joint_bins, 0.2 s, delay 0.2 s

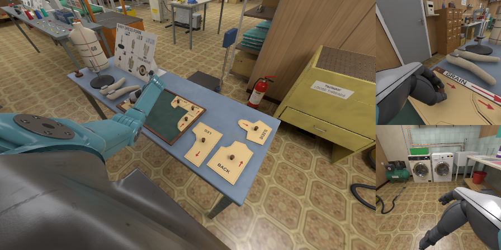R joints -23 0 -18 144 120 97 -58, 294 -311 89, 64 -18 -75, -33 -94 -6, 96, tips 15 -12 123, 21 106 124, 4 106 125. L joints 37 28 11 58 -31 -93 137, 448 659 38, 30 49 -82, 87 -49 2, 10, tips 15 -33 125, 21 -59 126, 4 -58 125. Torso joints 314. Base. Head 38 50. Camera 126 47 565, 50 39 -77, 61 -79 0

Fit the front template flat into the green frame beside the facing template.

128 128 128 128 128 128 128 255 128 128 128 128 128 128 128 128 128 128 129 129 126 128 130 128 0 129 128 128 128 128 128 128 128 128 128 128 128 128 128 128
